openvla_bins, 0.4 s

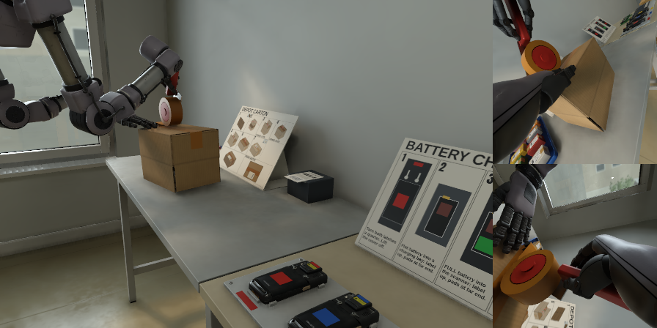R -282 -287 1324, 41 57 71, -57 -45 69, 16, tips 18 28 124, 22 60 125, 5 58 123, -11 48 117, -26 35 97. L -450 -98 1385, 30 93 19, -93 25 26, 30, tips 56 -104 74, 30 -143 97, 5 -155 101, -20 -144 99, -44 -123 85. Base. Camera 434, 1 -96 -26

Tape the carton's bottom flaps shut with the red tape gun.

126 107 125 128 128 128 3 128 128 128 128 128 128 128 128 128 128 128 128 128 128 128 128 128 128 128 128 128 40 128 128 128 128 128 128 128 128 128 128 128 127 128 128 128 128 128 128
